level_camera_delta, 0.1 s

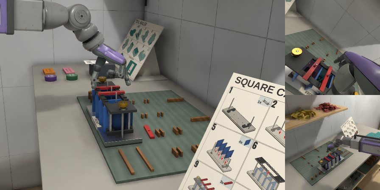R -84 281 945, -2 100 1, 94 1 33, 61, tips 15 -8 122, 15 101 119, 7 36 86, -9 31 77, -18 32 68. Base. Camera 1229, 1 32 95, 100 -4 0

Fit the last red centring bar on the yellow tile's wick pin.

R500488500500500500499t500500500i500500499m500500499r500500501l500500502 B500500500
